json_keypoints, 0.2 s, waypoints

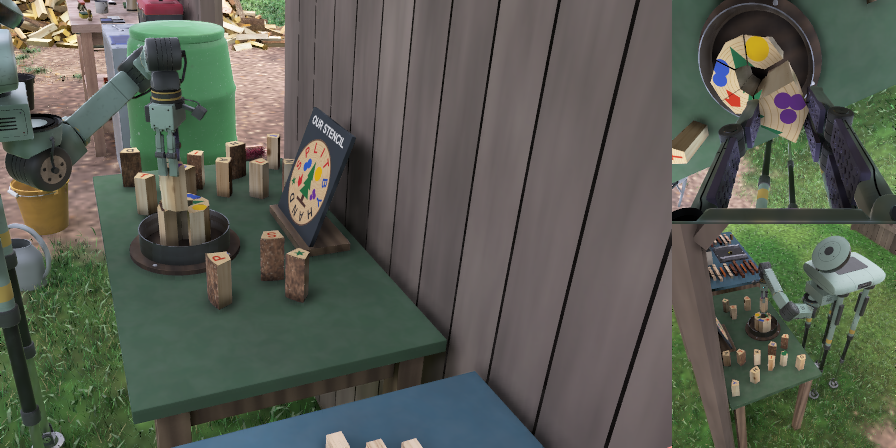R 499 -202 244, 0 0 -100, -53 -85 0, 41. Base. Camera 232 -1570 775, 40 80 -44, 90 -43 4
{"arm": {"points": [498.3, -202.4, 364.2, 514.8, -176.7, 244.3, 482.9, -228.3, 244.2]}, "base": [0.0, 0.0, 0.000]}

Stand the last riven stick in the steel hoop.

{"arm": {"points": [499.7, -200.9, 359.2, 514.2, -178.6, 239.1, 484.9, -225.0, 239.4]}, "base": [-0.1, 0.0, 0.000]}
